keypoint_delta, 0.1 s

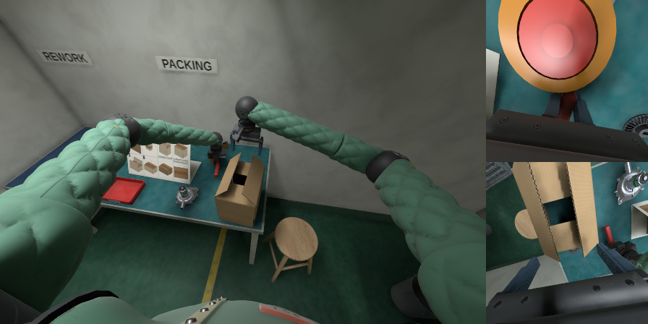R 16 540 585, 0 100 0, -97 0 25, 110. L -160 849 784, 0 100 -1, 100 0 -3, 22. Base. Head 5 46. Camera 876, 0 73 69, 100 0 0

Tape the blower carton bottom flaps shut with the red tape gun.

R500500500 L500467498477501503521501502 B500500500
